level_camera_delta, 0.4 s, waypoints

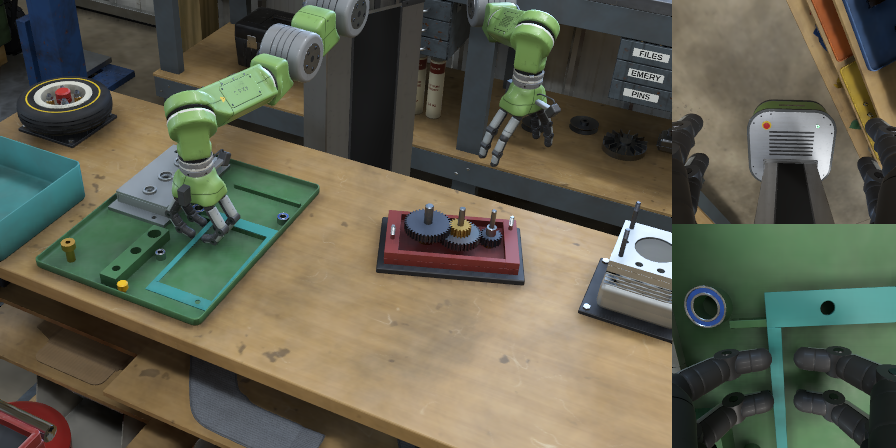R -220 974 1274, 2 100 4, 89 0 -46, 15, tips 18 -16 131, 18 15 130, -18 15 130, -18 -16 130. L 395 953 1565, 0 100 0, -84 0 -54, 126, tips 18 74 147, 18 -74 147, -18 -74 147, -18 74 147. Base. Camera 984, 1 60 80, 100 -2 0

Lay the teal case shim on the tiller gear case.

R500494500500500500501t500501500i500500499m500500500r500500500 L500500500 B500500500
